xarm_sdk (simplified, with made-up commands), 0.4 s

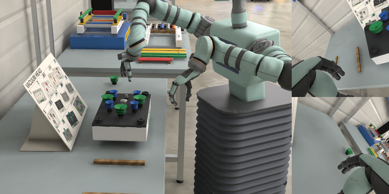R 495 -197 155, 0 1 -100, 0 -100 -1, 65, tips 13 1 105, 20 78 106, 5 78 106. L 472 289 218, 0 0 -100, -99 -17 0, 43, tips 13 -11 104, 20 -67 105, 5 -67 105. Base. Camera 1085 1460 750, -35 -86 -37, -92 38 0
right.set_servo_cartesian([495.4, -196.5, 154.7, -179.6, -0.1, 0.1])
right.set_gripper_position(682)
right.move_thumb(12.7, 1.0, 104.5)
right.move_index(20.1, 78.1, 105.5)
right.move_middle(5.0, 78.4, 105.6)
left.set_servo_cartesian([471.9, 289.3, 218.3, -179.9, -0.1, -80.5])
left.set_gripper_position(452)
left.move_thumb(12.5, -11.5, 104.5)
left.move_index(19.9, -66.7, 105.2)
left.move_middle(5.2, -67.2, 105.2)
base.move(0.0, 0.0, 0.0)

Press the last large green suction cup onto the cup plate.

right.set_servo_cartesian([480.4, -295.9, 135.1, -180.2, 0.2, -13.1])
right.set_gripper_position(687)
right.move_index(20.1, 77.7, 105.5)
right.move_middle(5.0, 78.6, 105.6)
left.set_servo_cartesian([471.9, 289.1, 218.0, -179.9, 0.0, -80.4])
left.set_gripper_position(454)
left.move_thumb(12.4, -11.6, 104.5)
left.move_index(19.9, -66.8, 105.2)
left.move_middle(5.2, -67.7, 105.4)
base.move(0.1, 0.0, 0.0)
